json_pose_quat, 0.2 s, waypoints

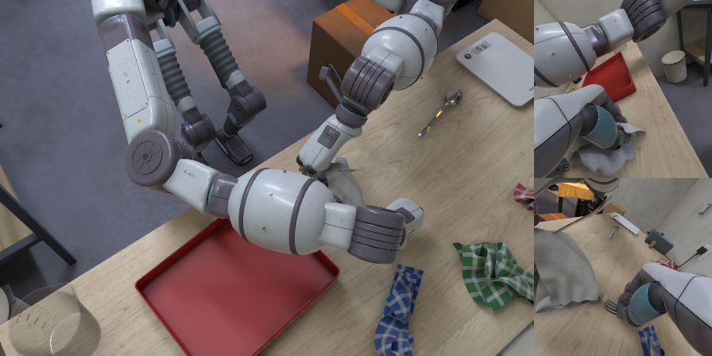R 902 -34 870, 0 1 -100, -4 100 1, 0, tips 20 50 153, 30 59 152, 7 55 149. L 696 -73 884, 0 0 -100, -26 97 0, 0, tips 19 -46 154, 30 -63 155, 5 -59 154. Base. Camera 1069 -467 1790, -41 29 -87, 58 82 0
{"right": {"position": [0.902, -0.034, 0.870], "rotation": [0.002, -0.018, 1.000, 0.003], "gripper": 0.000, "thumb": [0.020, 0.050, 0.153], "index": [0.030, 0.059, 0.152], "middle": [0.007, 0.055, 0.149]}, "left": {"position": [0.696, -0.073, 0.884], "rotation": [0.002, -0.130, 0.991, -0.002], "gripper": 0.000, "thumb": [0.019, -0.046, 0.154], "index": [0.030, -0.063, 0.155], "middle": [0.005, -0.059, 0.154]}, "base": [0.000, 0.000, 0.000]}

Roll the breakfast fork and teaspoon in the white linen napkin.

{"right": {"position": [0.905, -0.037, 0.841], "rotation": [0.001, -0.018, 1.000, 0.001], "thumb": [0.026, 0.084, 0.137], "index": [0.029, 0.043, 0.145], "middle": [0.007, 0.055, 0.150]}, "left": {"position": [0.696, -0.073, 0.882], "thumb": [0.026, -0.084, 0.137], "index": [0.028, -0.039, 0.143], "middle": [0.007, -0.049, 0.148]}}
